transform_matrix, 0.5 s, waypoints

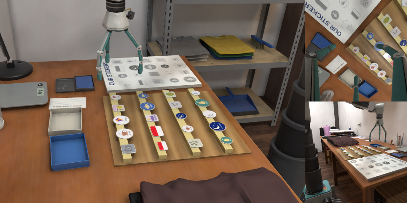R 627 -231 135, 0 0 -100, -19 98 0, 150, tips 0 -81 200, 71 41 200, -71 41 200. Base. Camera 820 834 636, -26 -83 -50, -96 27 6
matrix: -0.981 -0.194 -0.003 0.627 -0.194 0.981 0.002 -0.231 0.003 0.002 -1.000 0.135; gripper: 0.150; thumb: 0.000 -0.081 0.200; index: 0.071 0.041 0.200; middle: -0.071 0.041 0.200
base: 0.000 0.000 0.000

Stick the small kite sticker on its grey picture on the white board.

matrix: -0.981 -0.194 -0.003 0.627 -0.194 0.981 0.002 -0.231 0.002 0.002 -1.000 0.105; gripper: 0.110; thumb: 0.000 -0.059 0.200; index: 0.052 0.030 0.200; middle: -0.052 0.030 0.200
